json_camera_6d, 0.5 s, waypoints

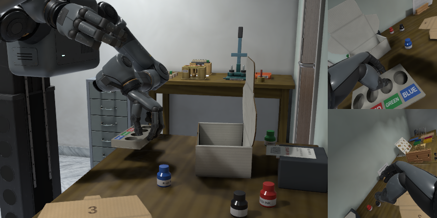R -91 -146 773, 89 43 13, 4 21 -98, 40, tips 16 18 124, 26 75 124, 6 75 124, -13 40 67. L -52 76 1122, -5 100 5, -94 -6 34, 13, tips 17 -31 123, 25 -60 124, 6 -60 124, -13 -42 57. Base. Camera 1192, -1 -97 -22
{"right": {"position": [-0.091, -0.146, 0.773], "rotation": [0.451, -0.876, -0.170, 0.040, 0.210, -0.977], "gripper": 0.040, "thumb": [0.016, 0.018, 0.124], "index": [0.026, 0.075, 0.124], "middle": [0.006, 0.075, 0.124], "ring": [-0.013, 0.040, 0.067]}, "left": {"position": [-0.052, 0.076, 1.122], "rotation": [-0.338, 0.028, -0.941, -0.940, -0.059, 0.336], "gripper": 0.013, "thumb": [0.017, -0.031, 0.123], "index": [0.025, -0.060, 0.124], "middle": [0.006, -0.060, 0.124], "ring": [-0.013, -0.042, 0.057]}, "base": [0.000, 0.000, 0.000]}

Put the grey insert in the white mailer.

{"right": {"position": [-0.091, -0.146, 0.773], "rotation": [0.451, -0.876, -0.170, 0.040, 0.210, -0.977], "gripper": 0.040, "thumb": [0.016, 0.018, 0.124], "index": [0.026, 0.075, 0.124], "middle": [0.006, 0.075, 0.124], "ring": [-0.013, 0.040, 0.067]}, "left": {"position": [0.043, 0.028, 1.084], "rotation": [-0.254, 0.039, -0.966, -0.966, 0.035, 0.255], "gripper": 0.000, "thumb": [0.019, -0.049, 0.118], "index": [0.024, -0.053, 0.122], "middle": [0.006, -0.052, 0.121], "ring": [-0.013, -0.041, 0.057]}, "base": [0.000, 0.000, 0.000]}
